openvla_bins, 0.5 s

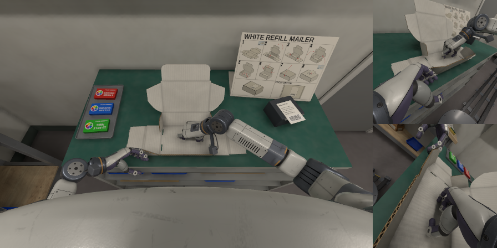R 20 75 750, 0 42 91, -99 -12 6, 30, tips 16 16 107, 16 78 108, 6 44 74, -10 40 66, -22 39 59. L -178 165 645, 68 54 50, -30 82 -48, 42, tips 15 -18 124, 21 -75 126, 4 -75 125, -13 -76 122, -28 -78 110. Base. Head 0 60. Camera 1485, 0 -50 -86

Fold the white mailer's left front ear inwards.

128 128 128 128 128 128 95 128 128 128 128 128 128 128 128 128 128 128 128 128 128 128 167 98 141 128 108 92 112 128 128 128 128 128 128 128 128 128 128 128 128 128 128 128 128 128 128 128 128
